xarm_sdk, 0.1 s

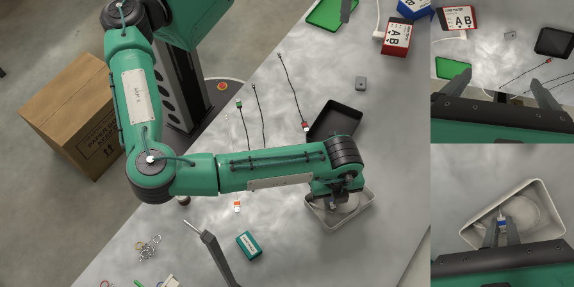R 652 -287 20, 0 0 -100, 75 66 0, 14. L 501 99 260, 0 0 -100, 0 -100 0, 110. Camera 756 -697 973, -39 36 -85, 82 56 -15
right.set_servo_cartesian([651.8, -287.5, 20.1, 179.9, 0.0, 131.5])
right.set_gripper_position(110)
left.set_servo_cartesian([500.8, 98.5, 260.3, -179.9, 0.1, 0.1])
left.set_gripper_position(850)

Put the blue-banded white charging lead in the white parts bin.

right.set_servo_cartesian([651.8, -287.5, 20.2, 179.9, 0.0, 131.7])
right.set_gripper_position(0)
left.set_servo_cartesian([500.7, 98.3, 260.3, -180.0, 0.1, 0.1])
